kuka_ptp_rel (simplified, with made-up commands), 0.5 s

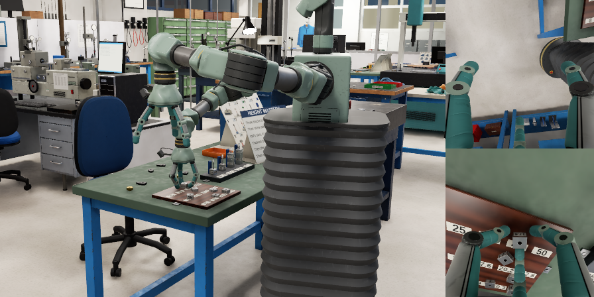R joints 80 18 -110 78 -117 77 -20, 538 -97 15, 0 0 -100, -50 -87 0, 39, tips 0 -27 147, 24 14 147, -24 14 147. L joints 116 71 -104 106 -120 120 -96, 424 420 304, 0 0 -100, 0 -100 0, 142, tips 0 82 147, 71 -41 147, -71 -41 147. Torso joints 431. Base. Camera -39 1744 582, 22 -95 -22, -97 -22 1

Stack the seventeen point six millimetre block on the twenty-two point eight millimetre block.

R: PTP_REL {A1 -0.02, A2 -0.03, A3 0.00, A4 -0.10, A5 0.04, A6 0.00, A7 -0.07}
R: GRIP(11.9)
R: SET_thumb({thumb_x 0.0, thumb_y 9.8, thumb_z 0.0})
R: SET_index({index_x -9.0, index_y -5.7, index_z 0.1})
R: SET_middle({middle_x 9.4, middle_y -4.8, middle_z 0.1})
L: PTP_REL {A1 -0.03, A2 -0.05, A3 -0.01, A4 -0.07, A5 0.01, A6 -0.02, A7 -0.02}
